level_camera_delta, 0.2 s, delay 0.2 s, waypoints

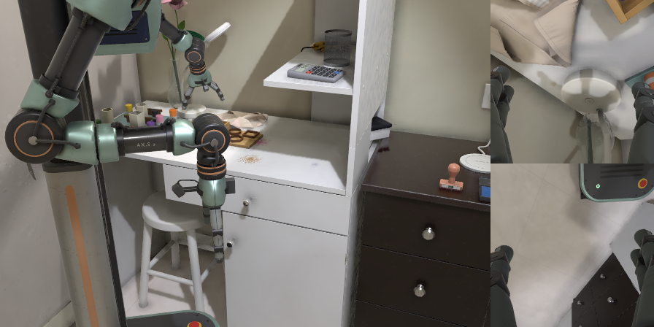R -77 615 938, 0 100 0, -15 0 99, 126, tips 0 -75 146, 12 74 147, -12 74 147. L -176 630 1893, 4 92 39, -94 17 -30, 126, tips 0 75 146, 12 -74 147, -12 -74 147. Base. Camera 1462, -1 43 90, 100 2 0

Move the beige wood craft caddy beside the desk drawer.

R499500500 L530500440482470492500t500499500i500501500m500501500 B500500500
